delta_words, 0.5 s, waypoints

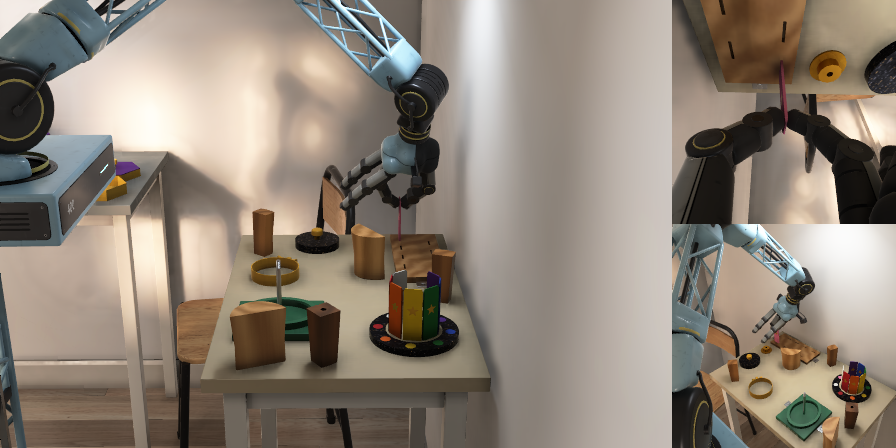R 132 558 1691, -9 89 45, -100 -8 -4, 0, tips 0 -10 175, 30 116 164, 0 10 177, -30 115 164. Camera 1462, 0 34 94, 100 1 0

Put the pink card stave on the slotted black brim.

R up 28 near 11 tipaway 1 cw 3t500509496i500485510m500485493r500485510
